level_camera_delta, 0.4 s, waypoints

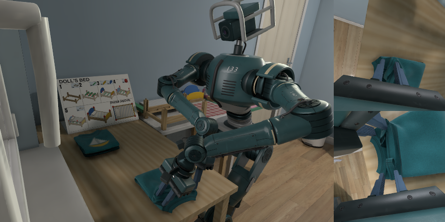R 109 496 621, -20 94 -26, -59 9 80, 26. L 12 493 544, -39 91 10, -56 -32 77, 26. Base. Camera 1312, 2 35 94, 100 -5 0

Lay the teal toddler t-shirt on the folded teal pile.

R507488491493499494500 L506488491487500490500 B500500500
